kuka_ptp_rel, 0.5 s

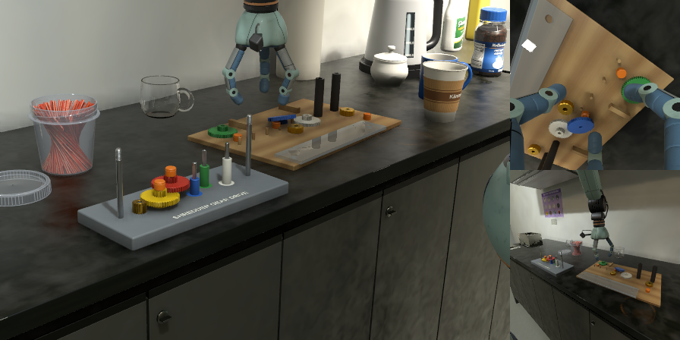R joints -15 33 98 -10 42 10, 492 118 97, 2 -8 -100, 98 21 0, 72, tips 0 -44 147, 38 22 147, -38 22 147. Torso joints 274. Base. Camera -505 1048 447, 69 -64 -34, -67 -74 3

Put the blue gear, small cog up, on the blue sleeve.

PTP_REL {A1 2.75, A2 1.82, A3 -2.45, A4 -0.24, A5 2.39, A6 16.76}
GRIP(72.5)
